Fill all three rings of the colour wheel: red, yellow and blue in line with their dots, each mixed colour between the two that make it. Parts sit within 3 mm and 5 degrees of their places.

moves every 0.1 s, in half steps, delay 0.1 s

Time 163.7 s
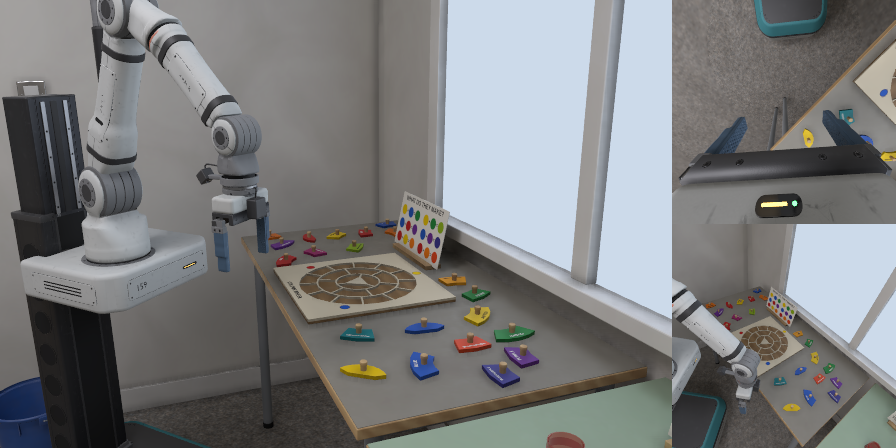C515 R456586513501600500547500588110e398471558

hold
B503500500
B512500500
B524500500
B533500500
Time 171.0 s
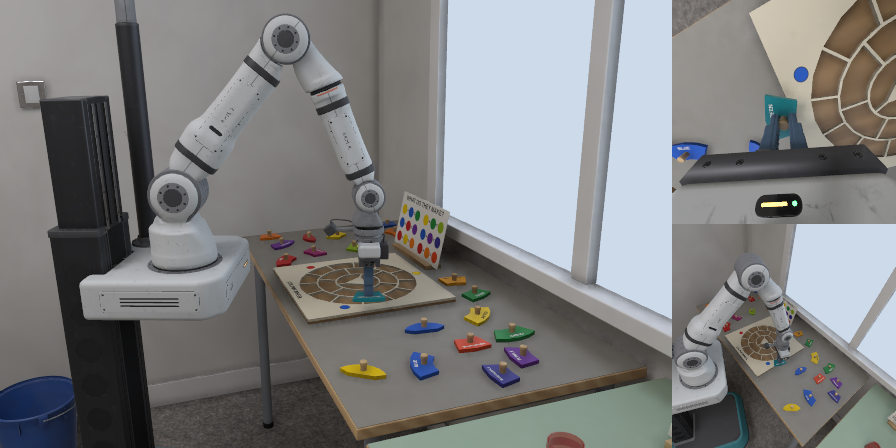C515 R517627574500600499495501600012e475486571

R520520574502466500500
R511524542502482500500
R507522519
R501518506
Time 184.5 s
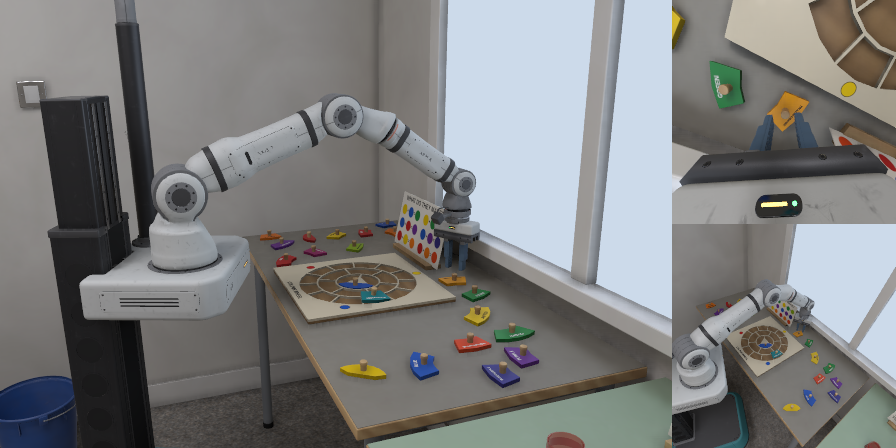C515 R577631624500600500424500565029e501527597

R498530502
R498530502
R498524502
R500512500
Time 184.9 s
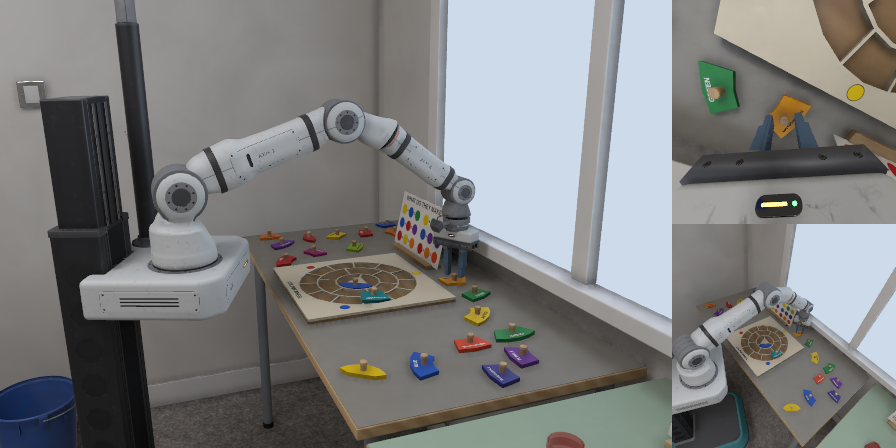C515 R577636625500600500424500565029e502530598

R500504500
hold
R500500500500500500470
hold
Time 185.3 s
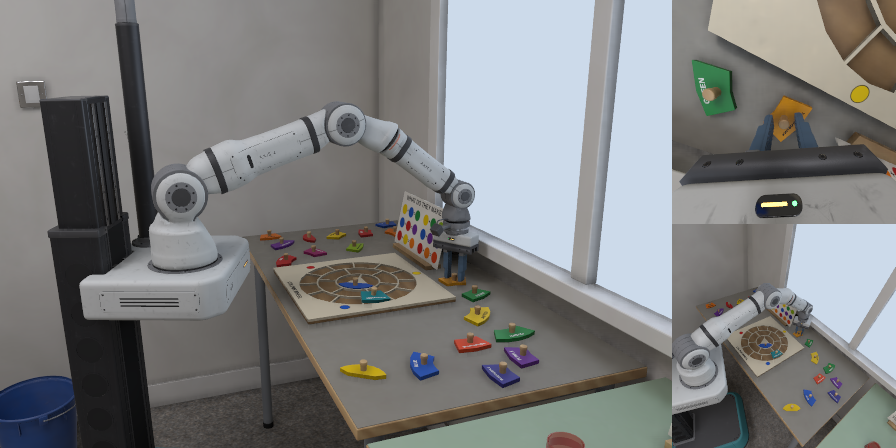C515 R577638625500600500424500565029e502532598

hold
hold
hold
hold
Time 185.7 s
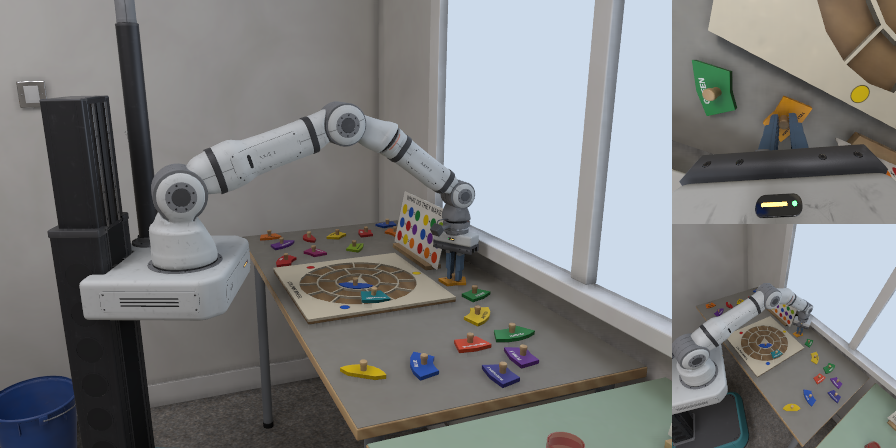C515 R577638625500600500424500565013e502532598

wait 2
R498480500
R492460499
R466442496500504500500
R434438495500510500500
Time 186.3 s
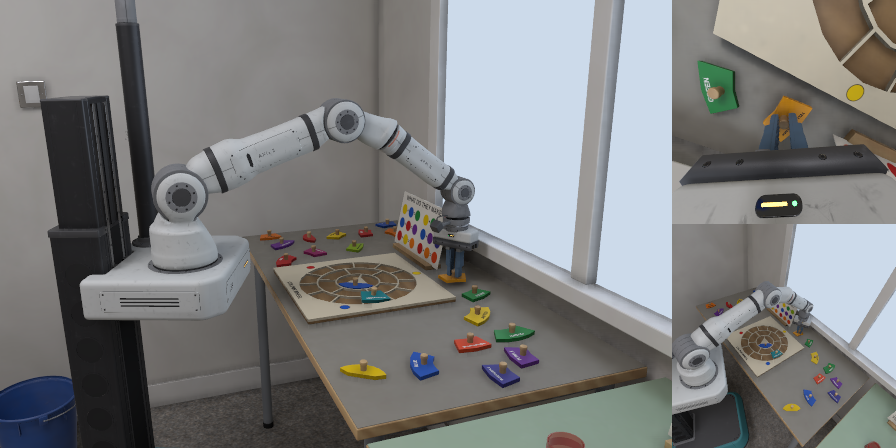C515 R576634625500600500424500565013e501528598

R406454495500528500500
R389480500500548502500
R385496524498566502500
R393498549498578502500
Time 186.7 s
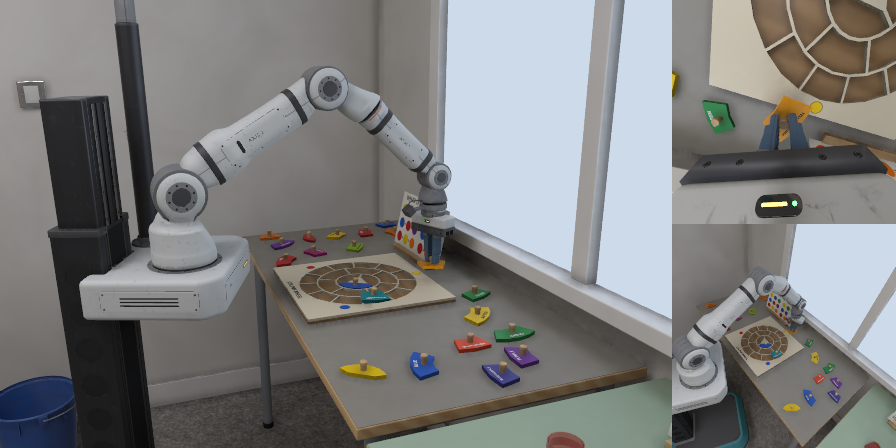C515 R558626624501600500438500579013e491509597

R409502574500576500500
R427508587500566500500
R447518578500546500500
R462528559500526500500
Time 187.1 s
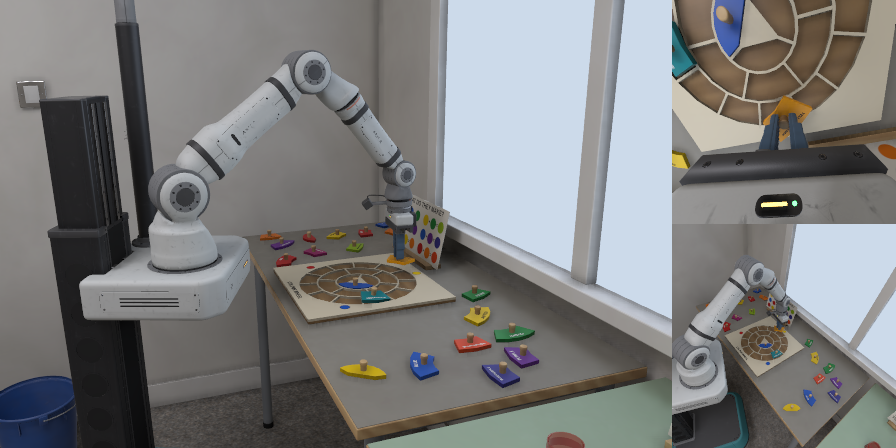C515 R538626638501600500487500599013e482502605

R481532531
R494528513
R499518504
R500510500502500500500
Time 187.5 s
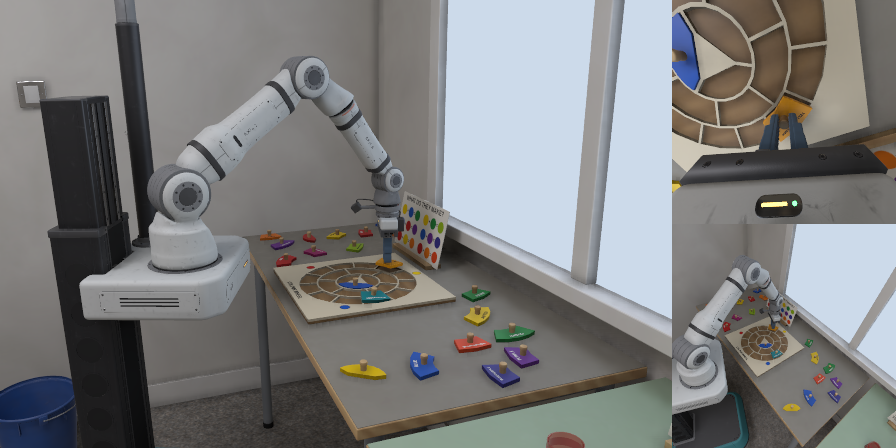C515 R533632646500600499498501600013e481506611

hold
hold
R500500500
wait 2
R498502502
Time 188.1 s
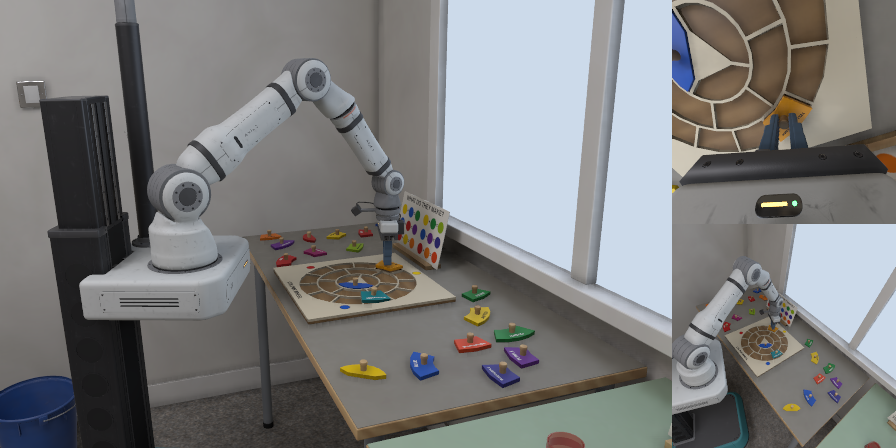C515 R533634646500600500498500600013e482507611

R498504502
R498506500
R500506500
R500508500
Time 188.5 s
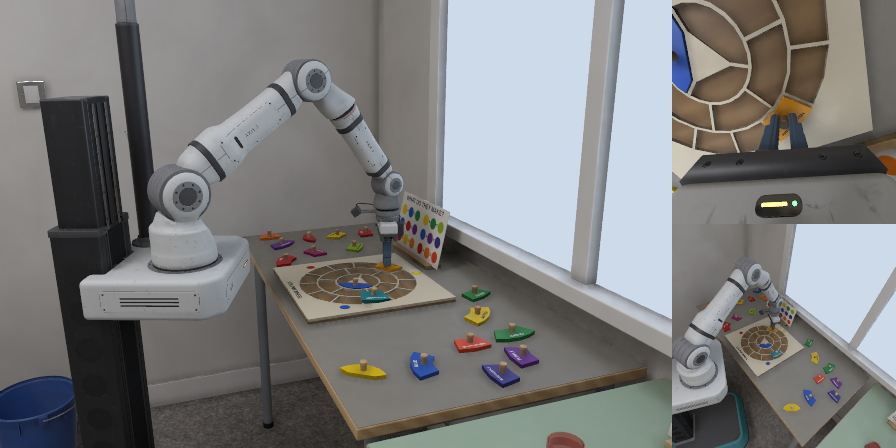C515 R533635646500600500498500600013e482507612

R500508500
hold
hold
R500500500500500500517
hold
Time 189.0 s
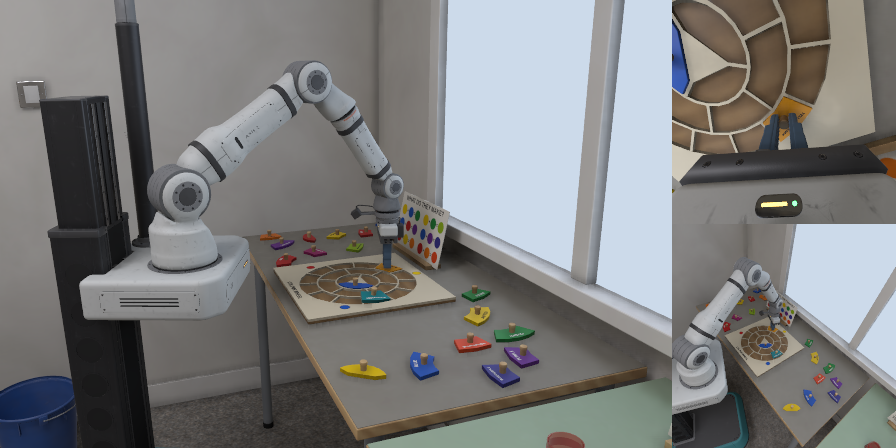C515 R533636646500600500498500600013e482508612

hold
hold
hold
hold
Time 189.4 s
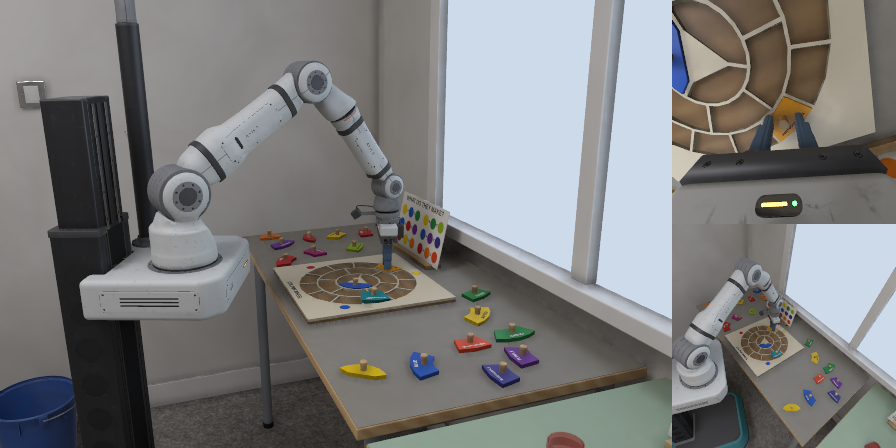C515 R533636646500600500498500600030e482508612

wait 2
R497482506
R493464519
R481460556498496500500
R469472592498492500500
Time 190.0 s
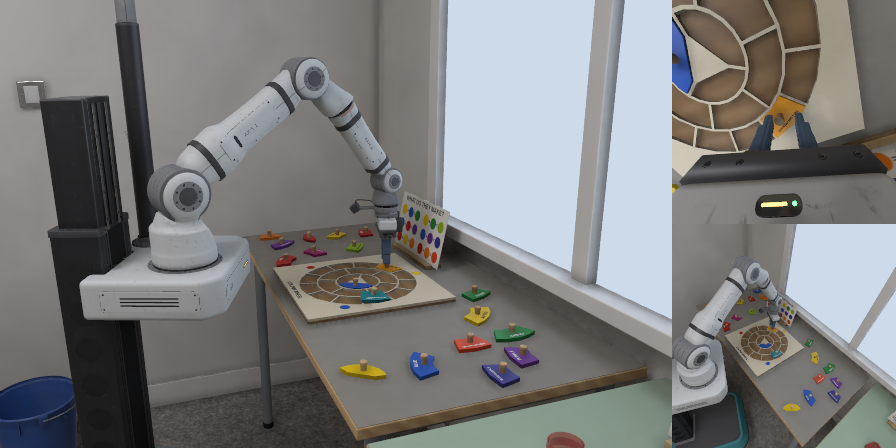C515 R532631649500600500498500600030e481506612

R459486617500488500500
R455494626500484500500
R452500630500480500500
R454502630500480500500
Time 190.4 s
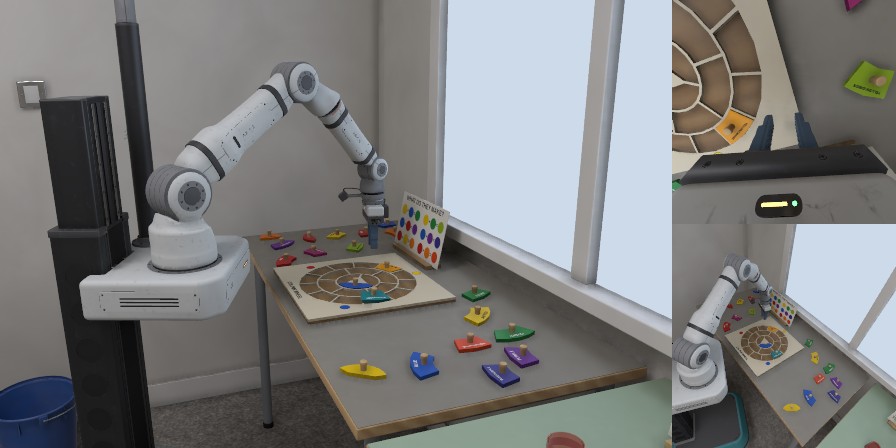C515 R523628674501600499488501599030e474508623

R456502622502482500500
R461502611502486500500
R470504584502490500500
R480506558
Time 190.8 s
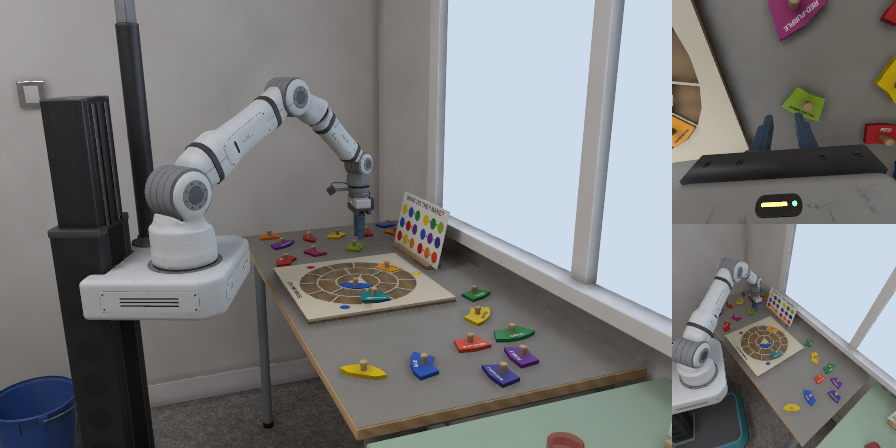C515 R514629699500600500476501597030e468518636

R489504533
R493506517
R497504508
hold
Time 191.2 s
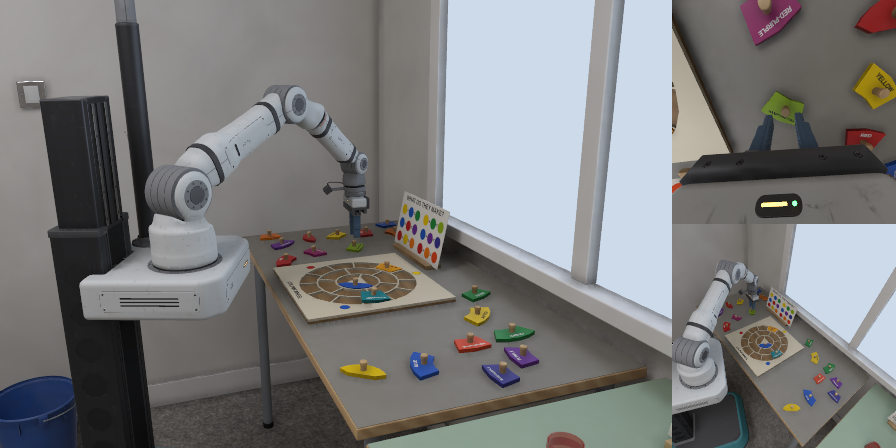C515 R511630705500600500475500597030e466523641

hold
hold
R498508500
R498520502
R495532503
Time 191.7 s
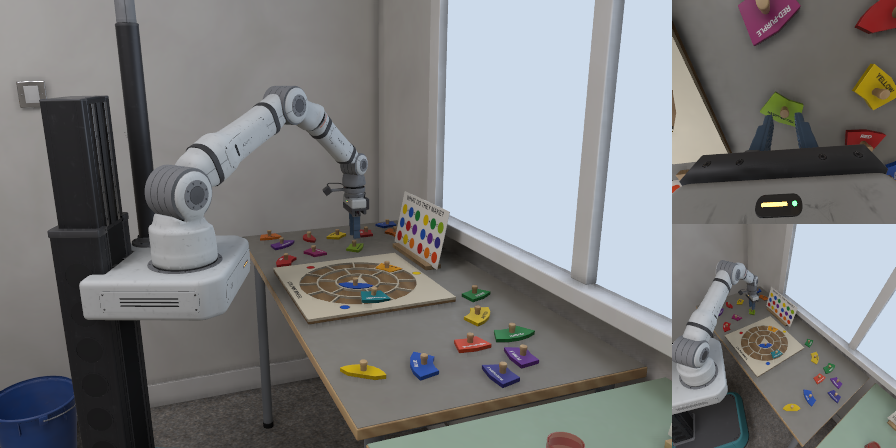C515 R511631705500600500475500597030e466523641

R497534504
R498528502
R498520500
hold
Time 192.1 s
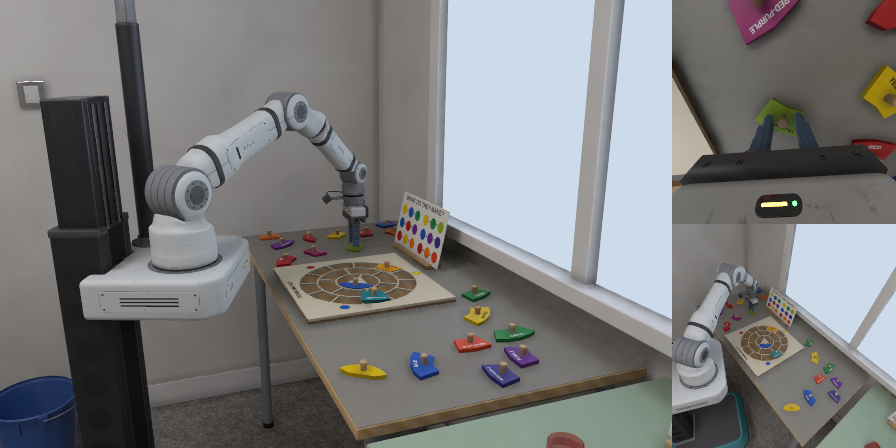C515 R510638706500600500475500597030e467527643

R500502500
R500500500500500500470
hold
hold
hold
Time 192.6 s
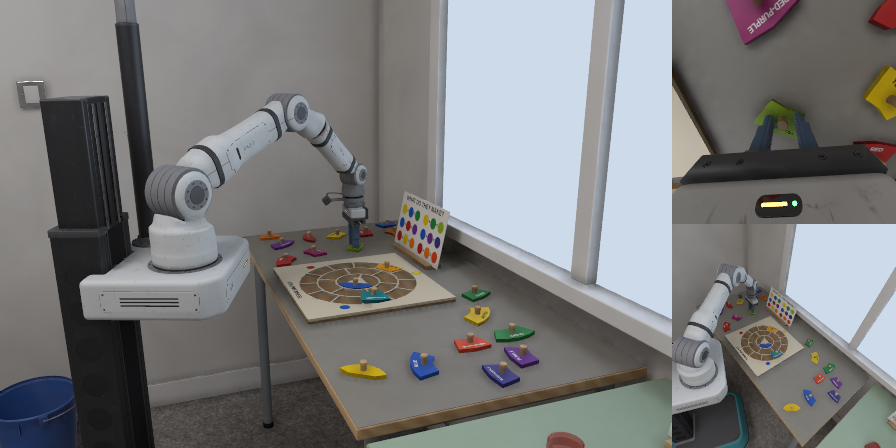C515 R510639706500600500475500597022e467528643

hold
hold
hold
hold
R500482498
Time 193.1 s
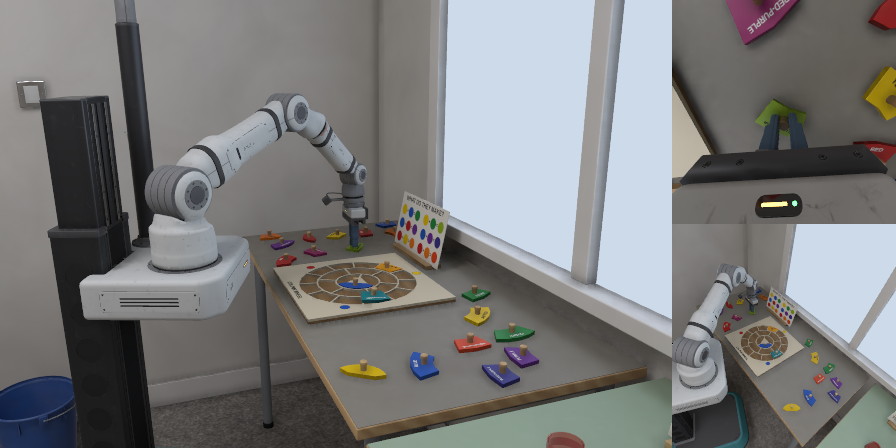C515 R510639706500600500475500597013e467528643

R503462492
R513444468
R523442437
R534456406
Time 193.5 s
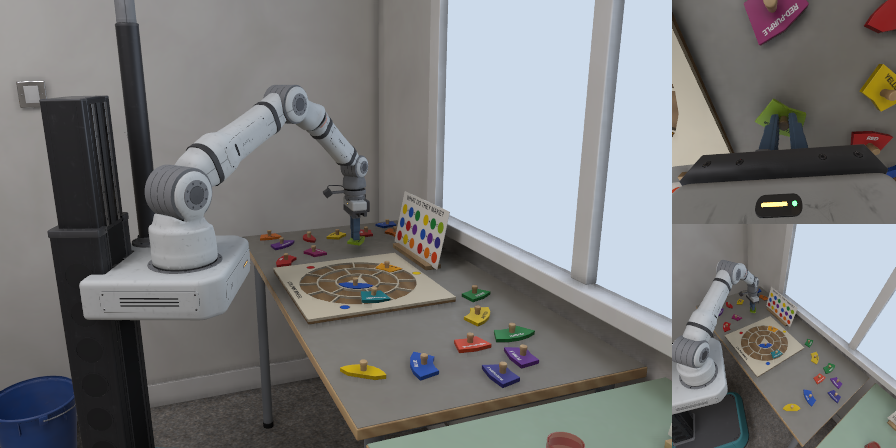C515 R512631701500600500475500597013e467522640

R539476387498498502500
R542492379498496502500
R542498379
R540500379500498500500
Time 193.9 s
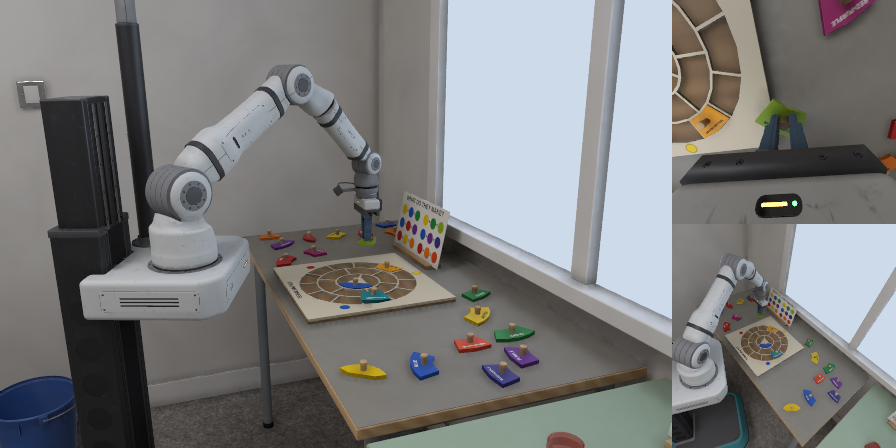C515 R521626678500600500473500596013e471510628

R542500379500496500500
R542498377
R542498377498496500500
R542498379498496500500
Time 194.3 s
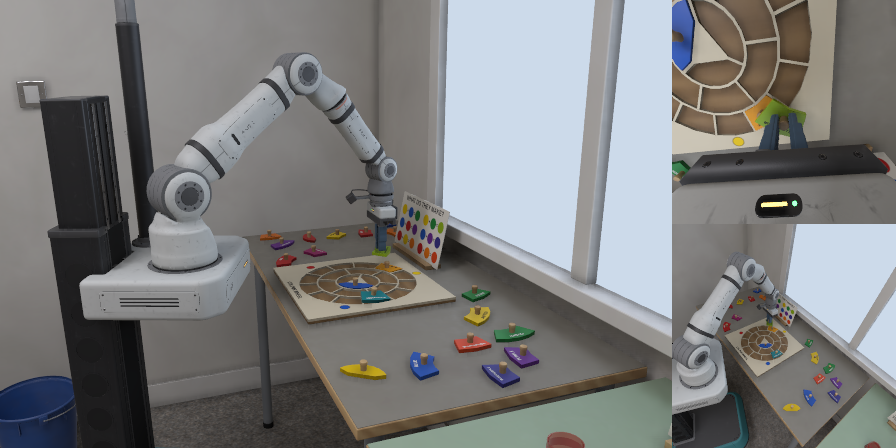C515 R530626652500600500471499596013e477503614

R542500381
R540506381500498500500
R539510387
R531520412500498500500
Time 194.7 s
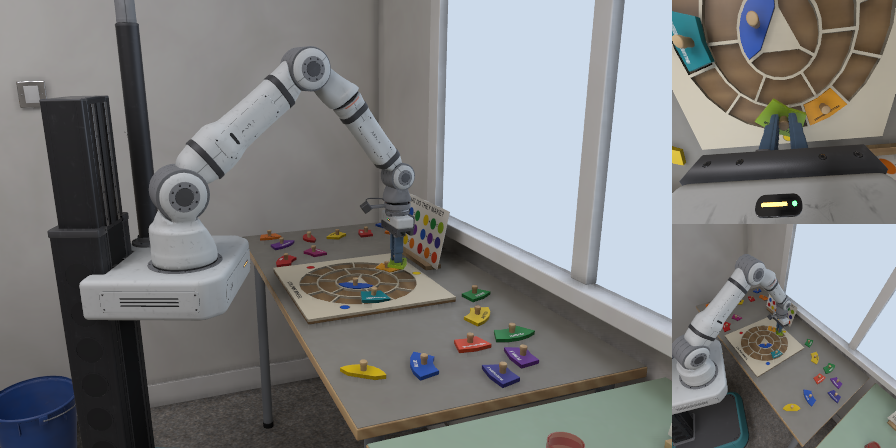C515 R539627626500600500469499595013e482500601

R520528442
R509530471
R504524487
R501516496
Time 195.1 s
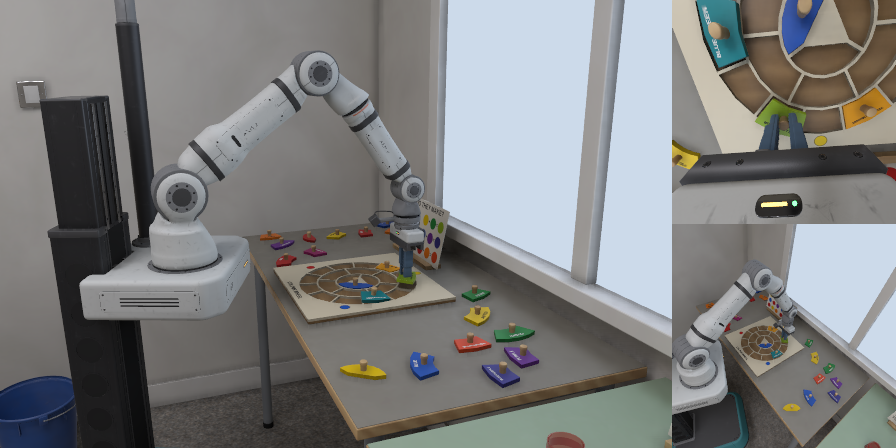C515 R543632615500600500469500595013e487503594

R500510500
hold
hold
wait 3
R500502500
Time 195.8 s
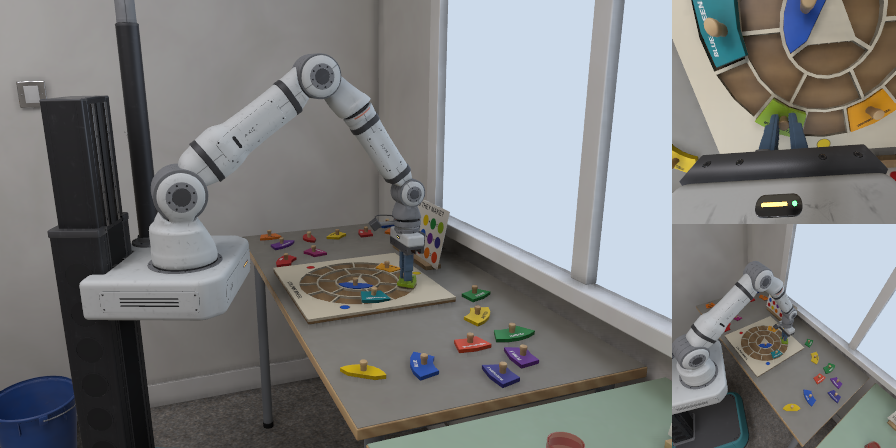C515 R543634615500600500469500595013e488504594

R500504500
R500508500
R500508500
R500508500
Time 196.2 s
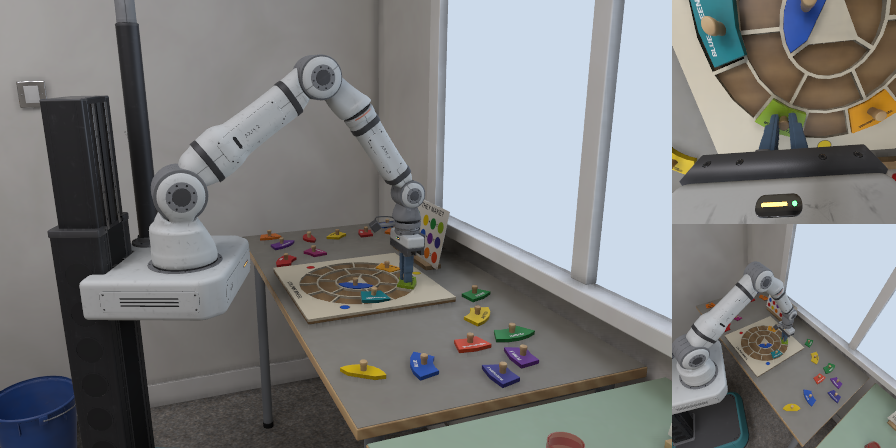C515 R543636615500600500469500595013e489505594

R500506500
hold
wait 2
R500500500500500500517
hold
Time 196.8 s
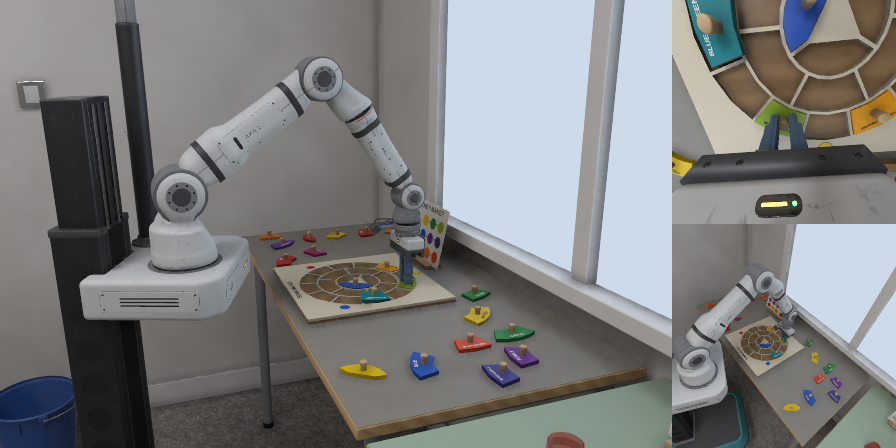C515 R543637615500600500469500595013e489506595

hold
hold
hold
hold
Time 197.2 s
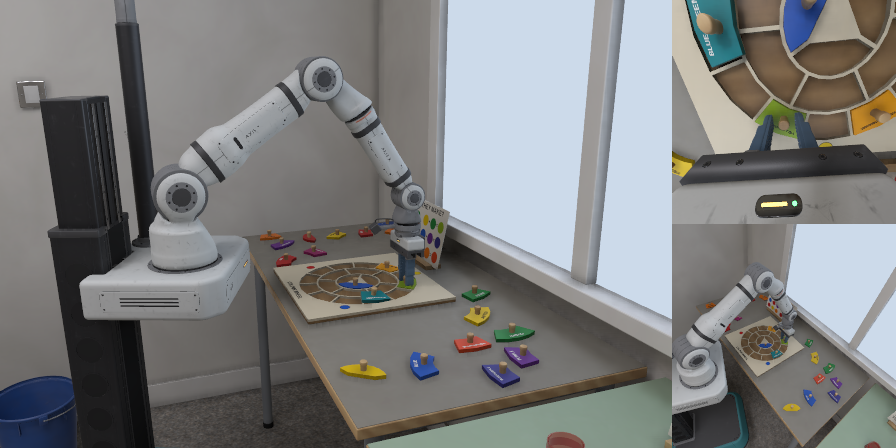C515 R543637615500600500469500595030e490506595

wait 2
R504482499
R515464496
R547460483500502500500
R584468471500506500500
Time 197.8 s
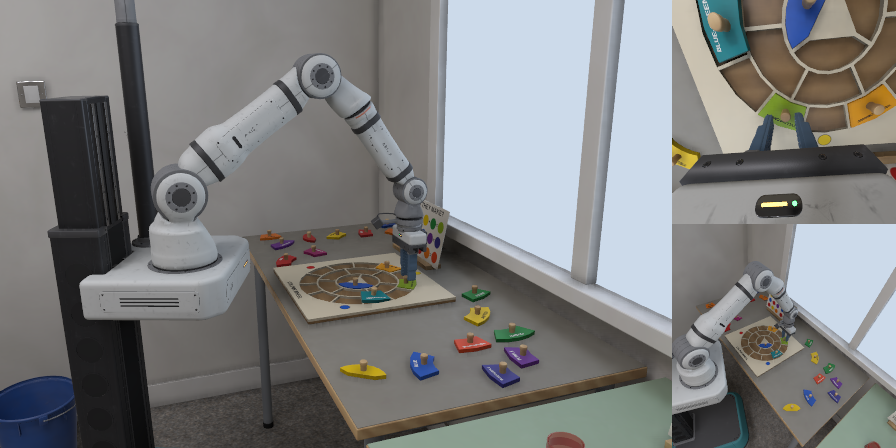C515 R545632615500600500469500595030e489504594

R612484462500510500500
R620494459500512500500
R614500460498512500500
R603502464498512498500
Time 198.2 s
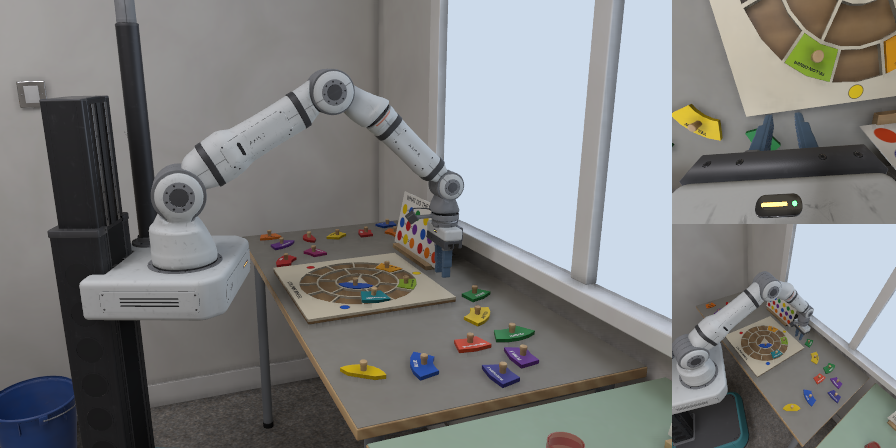C515 R569629607499600500476500597030e496513588

R577504474500508498500
R552504482
R530506489
R517506495
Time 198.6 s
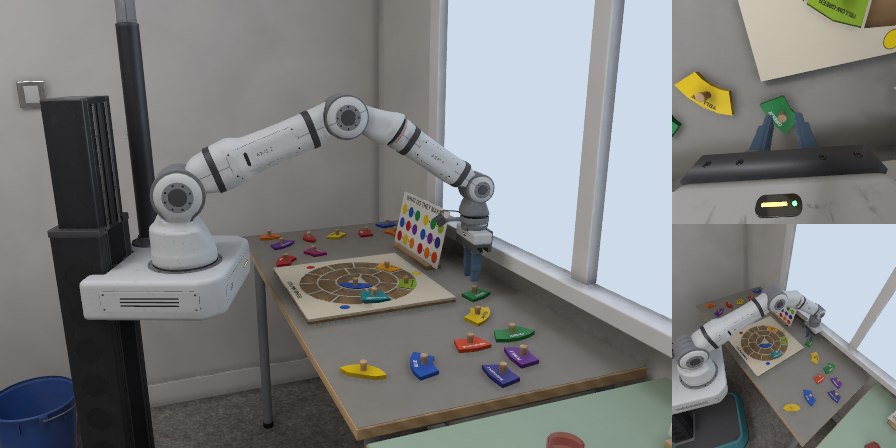C515 R584630602500600500480500598030e504528585

hold
hold
hold
hold
R500510502
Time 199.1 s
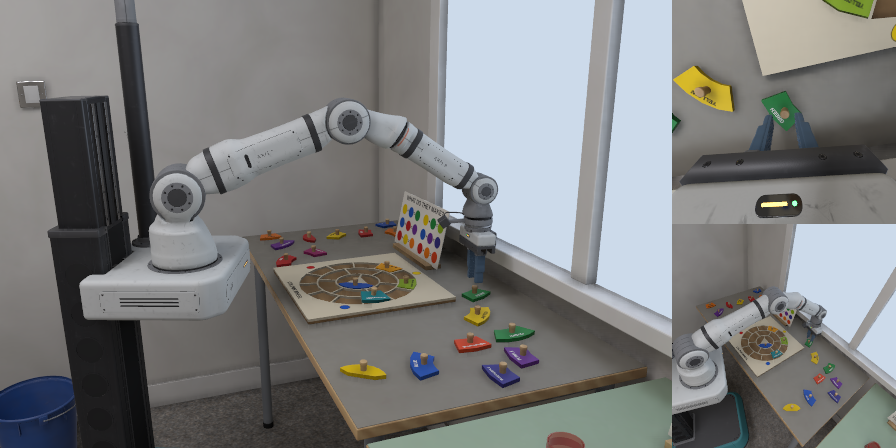C515 R585630602500600500480500598030e505529585

R500520502
R500532502
R500534500
R500528500
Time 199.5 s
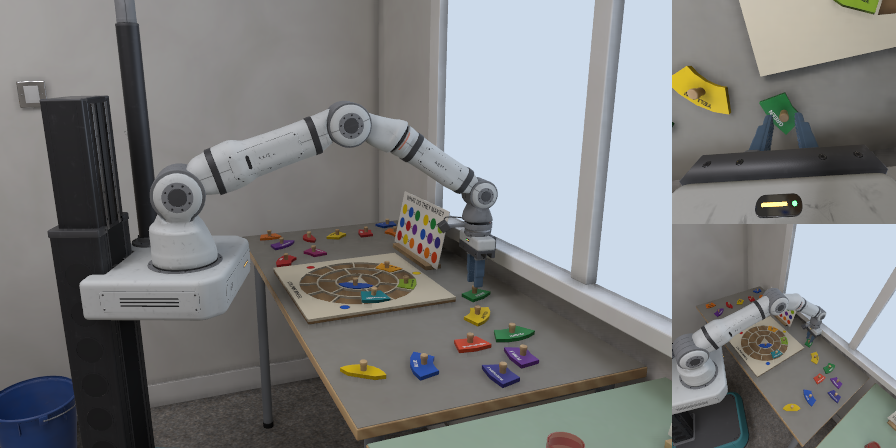C515 R585634602500600500480500598030e506531585

R500518500
R500508500
hold
R500500500
